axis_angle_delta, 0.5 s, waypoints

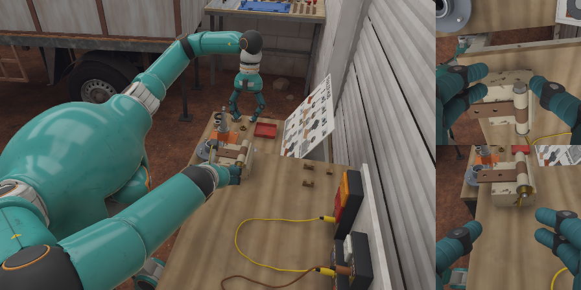R 346 112 147, -11 82 -56, 99 14 1, 52, tips 0 -35 146, 12 34 146, -12 34 147. L 321 422 126, 3 -15 -99, 100 -1 4, 41, tips 0 30 145, 12 -27 147, -12 -29 147. Base. Camera 563 -453 692, -29 74 -61, 93 37 0

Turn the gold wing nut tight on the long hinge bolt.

right position: 0.0 0.0 0.0; rotation: -0.67 -0.69 0.27 0.5; gripper: 5.3; thumb: 0.0 0.0 0.0; middle: 0.0 0.1 0.0
left position: -1.4 1.8 3.3; rotation: 0.72 0.21 0.66 11.7; gripper: 4.0; thumb: 0.0 0.0 0.0; index: 0.0 0.0 0.0; middle: 0.0 0.0 0.0
base: 0.0 0.0 0.0
